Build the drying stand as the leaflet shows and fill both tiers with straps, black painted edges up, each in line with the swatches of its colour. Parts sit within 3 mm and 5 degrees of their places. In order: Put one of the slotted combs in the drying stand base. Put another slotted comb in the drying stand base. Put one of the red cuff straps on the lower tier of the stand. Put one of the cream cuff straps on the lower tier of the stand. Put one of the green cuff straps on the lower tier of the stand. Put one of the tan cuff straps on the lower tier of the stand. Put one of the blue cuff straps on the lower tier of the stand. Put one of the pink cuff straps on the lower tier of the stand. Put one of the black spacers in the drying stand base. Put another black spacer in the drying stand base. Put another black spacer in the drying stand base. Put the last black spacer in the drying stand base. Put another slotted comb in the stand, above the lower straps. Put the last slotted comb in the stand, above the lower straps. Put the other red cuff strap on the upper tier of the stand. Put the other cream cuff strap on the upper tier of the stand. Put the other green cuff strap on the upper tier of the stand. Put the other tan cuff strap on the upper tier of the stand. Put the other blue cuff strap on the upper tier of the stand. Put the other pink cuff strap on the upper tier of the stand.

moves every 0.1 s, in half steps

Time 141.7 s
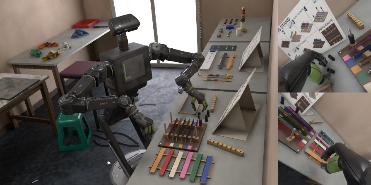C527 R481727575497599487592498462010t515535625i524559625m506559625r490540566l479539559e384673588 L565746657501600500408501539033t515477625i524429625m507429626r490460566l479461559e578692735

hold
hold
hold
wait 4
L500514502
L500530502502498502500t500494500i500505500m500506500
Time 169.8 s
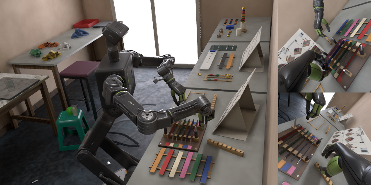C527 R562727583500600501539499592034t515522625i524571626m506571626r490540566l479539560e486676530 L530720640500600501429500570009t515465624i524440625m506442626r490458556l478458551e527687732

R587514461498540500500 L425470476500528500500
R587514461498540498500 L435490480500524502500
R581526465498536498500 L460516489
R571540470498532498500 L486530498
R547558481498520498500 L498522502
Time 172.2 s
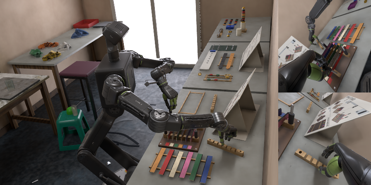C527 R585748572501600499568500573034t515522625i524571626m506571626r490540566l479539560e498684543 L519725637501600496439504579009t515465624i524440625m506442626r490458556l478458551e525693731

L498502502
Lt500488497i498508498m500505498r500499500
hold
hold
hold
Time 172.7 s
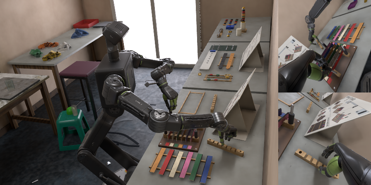C527 R585748572501600499568500573034t515522625i524571626m506571626r490540566l479539560e498684542 L519726637501600496439504579010t514466625i523440626m506442626r490457556l478458551e525693731

hold
L498518502
L500540500500502502500
L500552500
L500552500502500502500
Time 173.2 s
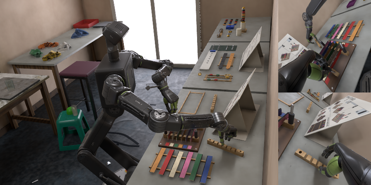C527 R585748572501600499568500573034t515522625i524571626m506571626r490540566l479539560e498684542 L519733637500600496439503580010t514466625i523440626m506442626r490457556l478458550e523697732

L500544502
L500534502
L498526502
L498518500t501491497i499505498m500503498e498504502
L500508500t500497499i500502499m500501499
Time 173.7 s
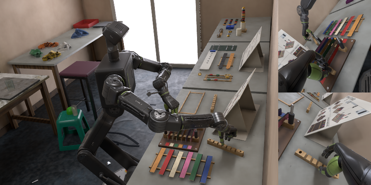C527 R585748572501600499568500573034t515522625i524571626m506571626r490540566l479539560e498684542 L519743637499600497439502579010t514466625i523440626m506442626r490457556l478458550e520701733

L500500502t500501500i500499500m500499500
Lt500503500i500497500m500497500
L498496502t500505500i500495500m500495500
Lt501510500i500490500m500489500r500502503l500502504
Lt501507500i500494500m500492500r500503504l500501503
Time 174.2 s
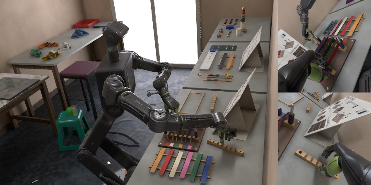C527 R585748572501600499568500573034t515522625i524571626m506571626r490540566l479539560e498684542 L519743637499600497439502579023t514472625i524434626m506436626r490457557l478459551e520701733

Lt501503500m500496500r500502507l501502505
Li500501500l501501502
R498498500 L498496502r500501503l500500502
R494508496 L498482502r500500502l500500502
R492520492 L498466502r500500502
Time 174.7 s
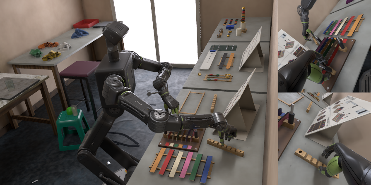C527 R585749572501600499568500573034t515522625i524571626m506571626r490540566l479539560e498685542 L519741637499600497439502579029t515475625i524432626m506431626r490460564l478460556e521700733

R492526492 L498450500l500500502
R496526498t500507500i500494500m500494500 L498444502r500500501l500500502
R498524500 L498450502r500500501
R498522502t500507500i500494500m500494500 L498462502
R498512502t500506500i500494500m500494500 L498478502
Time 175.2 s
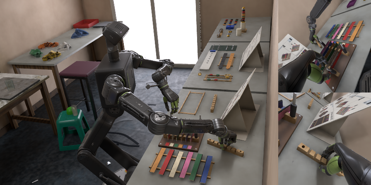C527 R584756570500600499568500573022t515528625i524565626m506565626r490540566l479539560e498688544 L519729637499600497439502579029t515475625i524432626m506432626r490460566l478460559e524695731

Rt500501499i500498499m500498499 Ll501501501
Rt500511497i499494498m500494498r500500499l500500499
Rt501519494i498490497m499491496r500500497l500500497
Rt503526490i498486496m499487495l501500497
Rt504531486i497484494m499484493r500500497
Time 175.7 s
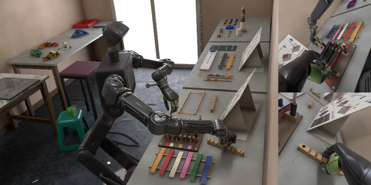C527 R584757570500600499568500573013t515533624i524561625m506561625r490540564l479539557e498689544 L519728637499600497439502579029t515475625i524432626m506432626r490460566l479461560e525694731

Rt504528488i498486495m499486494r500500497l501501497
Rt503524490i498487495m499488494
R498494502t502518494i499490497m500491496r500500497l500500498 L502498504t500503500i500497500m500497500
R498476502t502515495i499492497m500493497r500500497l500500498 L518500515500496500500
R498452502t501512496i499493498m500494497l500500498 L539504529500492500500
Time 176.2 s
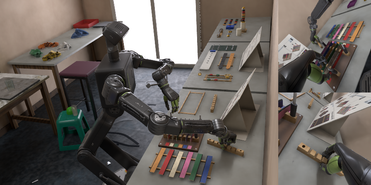C527 R584755570500600499568500573013t515533624i524561625m506561625r490540560l479539554e498688544 L521729638499600497438502579033t515477625i524429626m506429626r490460566l479461560e524694732

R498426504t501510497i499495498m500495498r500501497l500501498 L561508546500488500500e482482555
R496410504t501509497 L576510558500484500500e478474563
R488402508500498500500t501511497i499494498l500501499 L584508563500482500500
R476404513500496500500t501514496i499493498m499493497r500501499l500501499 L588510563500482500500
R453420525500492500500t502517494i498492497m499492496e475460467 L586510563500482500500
